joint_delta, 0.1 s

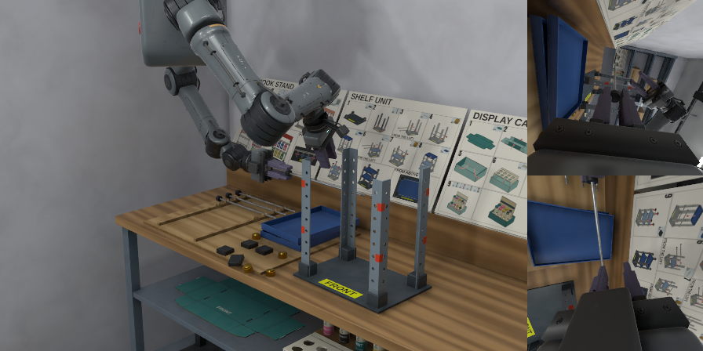R joints 32 39 -57 117 -61 -44 -10, 402 -58 236, 31 39 -87, 54 68 50, 30. L joints -16 40 -56 99 20 26 -73, 298 61 167, 70 -72 -5, 4 -4 100, 18. Torso joints 684. Base. Camera 76 -1937 754, 7 96 -28, 100 -8 -1

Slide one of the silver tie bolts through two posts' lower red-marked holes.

R500501500500499501500500 L527591475565418476512482 B500500500
